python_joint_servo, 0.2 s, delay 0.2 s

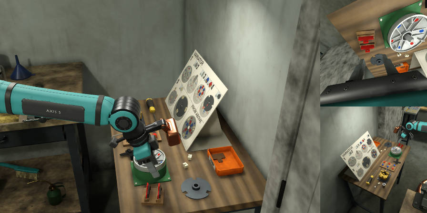R joints -1 -5 104 3 60 -7, 687 18 119, 35 5 -94, -11 99 1, 50. Camera 748 -791 826, -4 86 -51, 100 4 -2
arm.servo_j([-0.011, -0.080, 1.817, 0.056, 1.045, -0.121])
arm.gripper.move(0.050)

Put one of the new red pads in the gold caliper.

arm.servo_j([-0.013, -0.095, 1.856, -0.016, 1.075, 0.048])
